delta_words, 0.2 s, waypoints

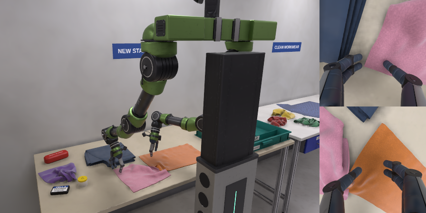R -44 728 1419, -8 98 15, 25 -13 96, 49, tips 0 -34 145, 12 32 147, -12 32 147. L -270 795 1321, -2 100 3, 73 3 -69, 47, tips 0 33 145, 12 -32 147, -12 -31 147. Base. Camera 815, 0 28 96, 100 0 0

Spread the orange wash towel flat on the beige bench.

R near 1 open 1t500500500i500500500m500500500 L right 4 down 5 near 4 tipnear 1 close 8t500496500i500503500m500504500 B500500500
